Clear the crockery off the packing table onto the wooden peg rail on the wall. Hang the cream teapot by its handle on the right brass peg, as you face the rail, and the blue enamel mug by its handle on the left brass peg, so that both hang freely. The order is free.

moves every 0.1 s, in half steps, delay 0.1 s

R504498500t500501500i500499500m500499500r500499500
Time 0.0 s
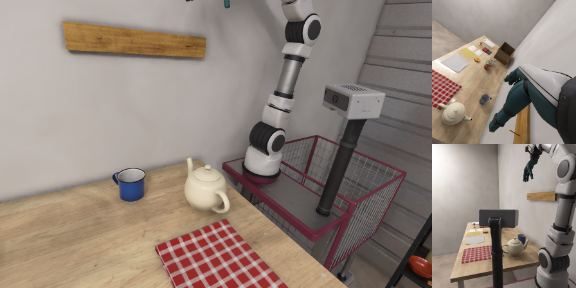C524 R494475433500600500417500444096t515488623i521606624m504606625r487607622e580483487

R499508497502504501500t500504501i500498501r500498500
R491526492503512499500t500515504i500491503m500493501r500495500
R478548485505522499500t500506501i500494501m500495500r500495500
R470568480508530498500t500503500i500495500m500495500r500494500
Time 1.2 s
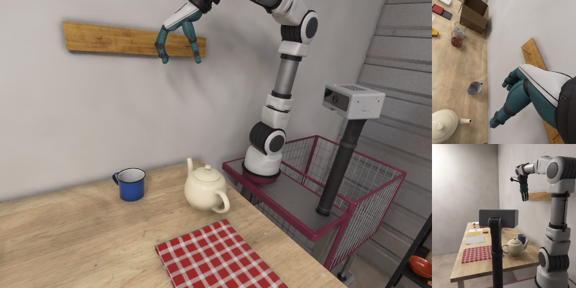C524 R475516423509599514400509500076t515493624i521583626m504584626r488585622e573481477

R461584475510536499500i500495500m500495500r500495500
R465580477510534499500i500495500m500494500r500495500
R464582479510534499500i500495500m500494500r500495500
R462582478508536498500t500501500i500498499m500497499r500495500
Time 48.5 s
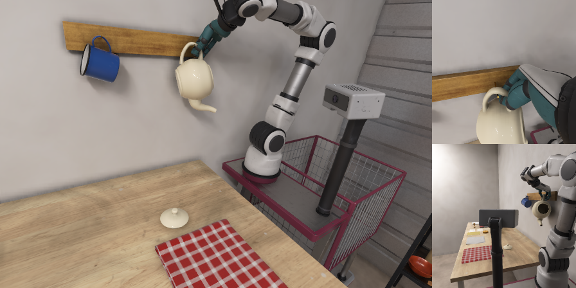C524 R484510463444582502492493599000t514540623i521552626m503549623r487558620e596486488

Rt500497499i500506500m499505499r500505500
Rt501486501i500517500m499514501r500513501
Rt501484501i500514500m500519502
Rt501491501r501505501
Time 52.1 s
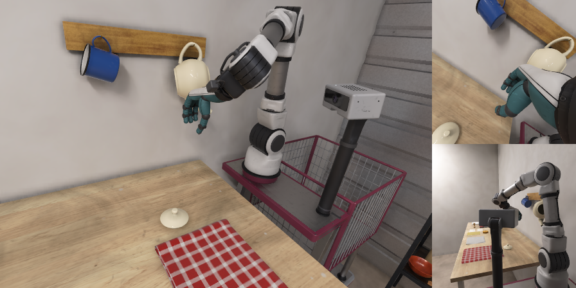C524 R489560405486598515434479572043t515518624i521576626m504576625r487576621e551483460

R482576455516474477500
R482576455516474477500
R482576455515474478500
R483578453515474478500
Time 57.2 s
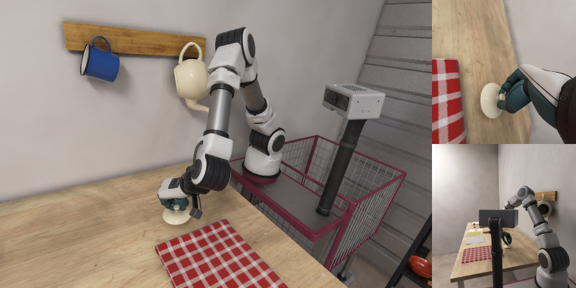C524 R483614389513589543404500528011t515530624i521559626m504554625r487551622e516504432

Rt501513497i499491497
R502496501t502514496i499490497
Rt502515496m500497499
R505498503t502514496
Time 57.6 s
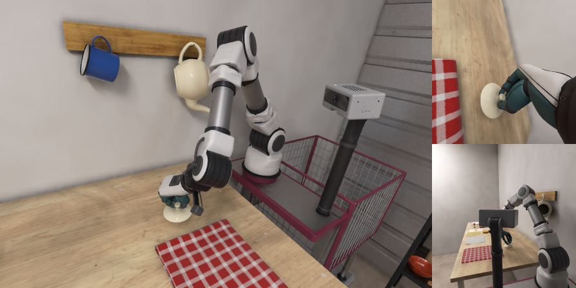C524 R483613389513589543404500528011t515531624i521559626m504555625r487551622e517503433

R515498513i500489496
R530496529
R548496546
R561498558e530472529
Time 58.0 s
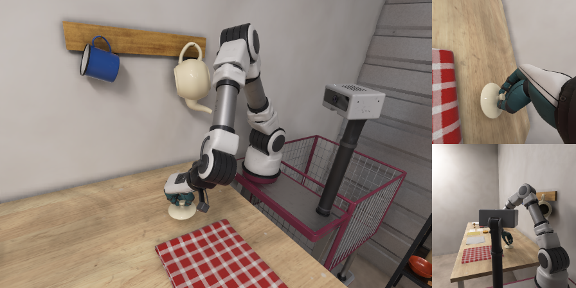C524 R488613393513589543404500528011t515531624i522559626m504554625r487551622e519501434

R564500562e531472530
R559504557e530476524
R549508544
R531514527
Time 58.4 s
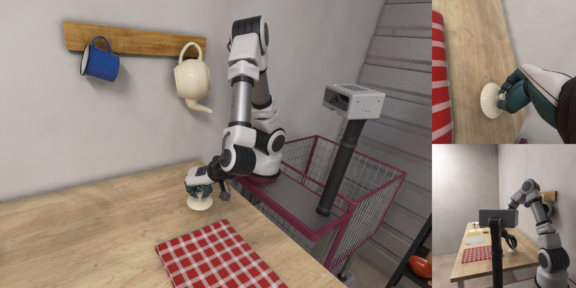C524 R500614406512589543404500528011t515531624i522559626m504554625r487551622e526495441

R517516514
R507514504t502510497i499492497m500498499
R502508501t500504499i500497499m500499499
Rt500499500i500501500m500501500r500501500
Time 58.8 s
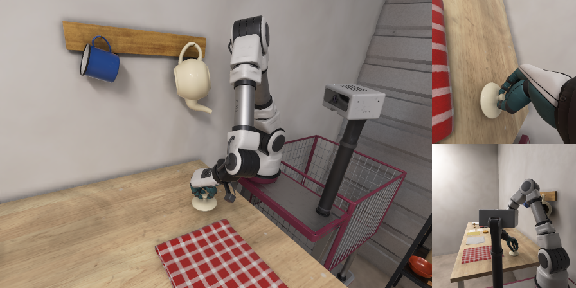C524 R503617409513589543404500528012t515530624i522559626m504554625r487551622e527495440

Rt500498500i500504500m500504500r500504500
Rt500497499i500506500m500506500r500506500
Rt500491500i500513500m500515500r500520501
Ri500509500m500512500r500516500
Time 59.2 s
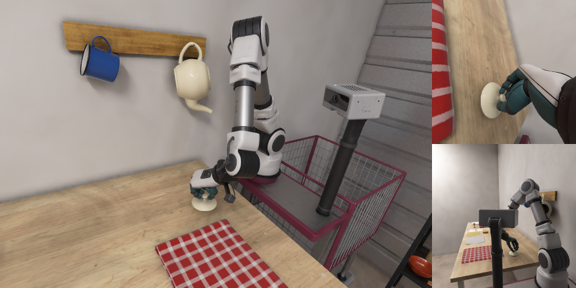C524 R503618409513589543404500528024t515525624i522566626m504562625r487559622e526495440

Rt500498500i499504499
Ri499500500
Rt500503500r500501500
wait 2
R502488497
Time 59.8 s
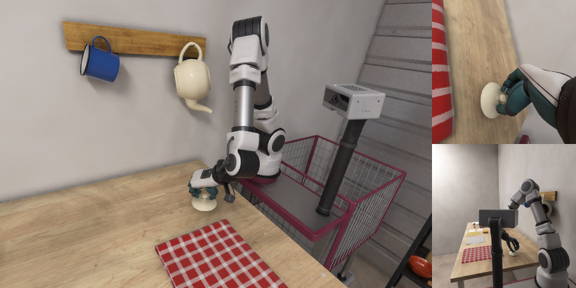C524 R503618409513589543404500528032t515523624i521571626m504570625r487570622e526495440

R500476493t500498500i500502499m500503500r500503500
R500458488
R501442482t500494500i500505500m500506500r500506500
R502434480
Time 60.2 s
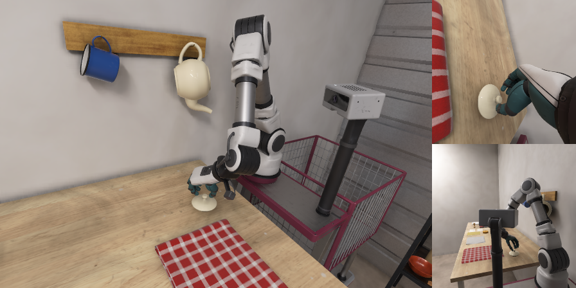C524 R503613407513589543404500528035t514522624i521572625m503572625r487572622e529493442

R500430479t501494500i500505500m501505500r500505500
R500426479t500494500i500506500m501505500r500505500
R502430480t500495500m500505500r500505500
R503440483t500495500i500505500m500505500r500505500
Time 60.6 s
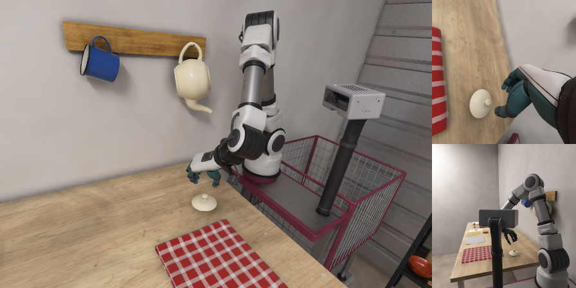C524 R503597402513589543404500528050t515514624i521579625m504579625r487580622e537488448

R503458488e506496510
R501476494
hold
hold
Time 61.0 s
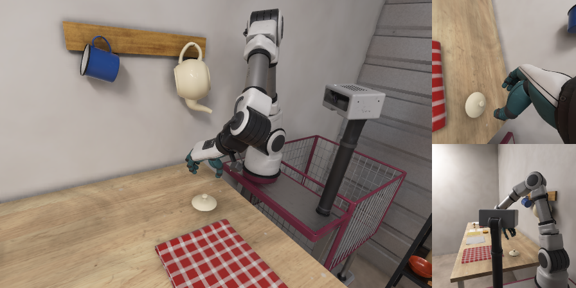C524 R503589400513589543404500528057t515511624i521583625m504583625r487583622e538488450

hold
hold
hold
hold
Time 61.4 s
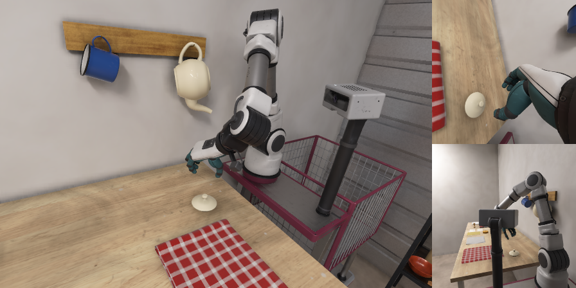C524 R503589400513589543404500528057t515511624i521583625m504583625r487583622e538488450

hold
hold
hold
hold
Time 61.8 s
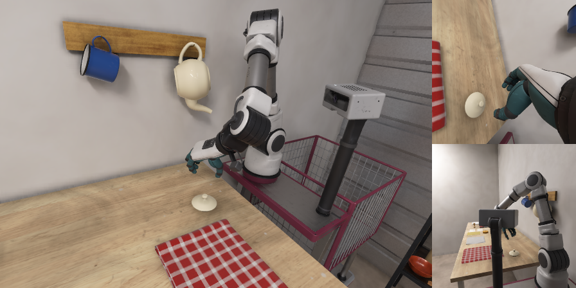C524 R503589400513589543404500528057t515511624i521583625m504583625r487583622e538488450

done
